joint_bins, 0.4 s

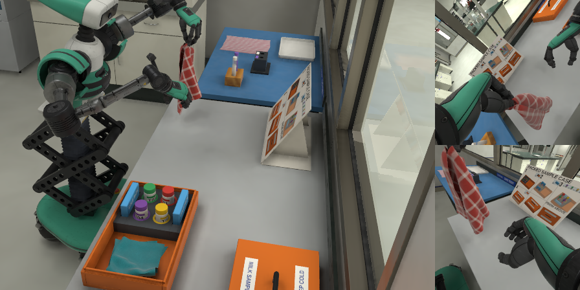R joints 93 71 -65 114 108 -63 21, 480 -150 190, -23 41 -88, 87 50 0, 40, tips 15 19 124, 21 74 125, 4 75 125, -13 75 122, -27 77 109. L joints 129 41 -75 102 94 -88 41, 487 68 345, 0 0 -100, -91 42 0, 0, tips 14 -39 126, 21 -51 126, 4 -51 126, -13 -47 121, -27 -49 109. Torso joints 179. Base. Camera 852 -1653 1014, -11 83 -55, 99 16 4

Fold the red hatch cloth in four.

128 128 128 128 128 128 128 107 128 128 128 128 128 128 128 128 128 128 128 128 128 128 128 128 128 128 128 128 128 128 0 128 128 128 128 128 128 128 128 128 128 128 128 128 128 128 128 128 128 128
